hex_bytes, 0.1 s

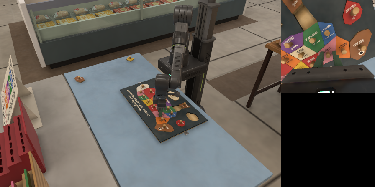R 103 914 929, 0 100 0, 0 0 -100, 28. Base. Camera 945, -1 64 77, 100 1 0

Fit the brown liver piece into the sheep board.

7E67F3775800800800BE0800800800
